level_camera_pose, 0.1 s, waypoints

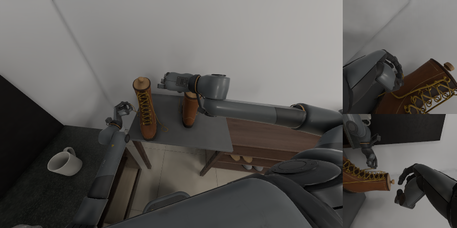R -15 310 429, -31 58 75, -93 -36 -10, 4, tips 17 32 107, 25 61 109, 6 44 75, -13 40 66. L -243 486 484, 70 1 71, 71 -6 -70, 0, tips 17 -40 108, 24 -51 109, 6 -44 65, -13 -42 58. Base. Camera 630, 0 76 65, 100 0 0
R496578357469558575407464490004t500500500i500500500m500500500r500500500 L439621371570501571571494430000t500500500i500500500m500500500r500500500 B500500500

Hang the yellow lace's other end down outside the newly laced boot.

R496578357469558576407464489006r500501500 L440622371571500571570494429000t500495498i499505497r500501501
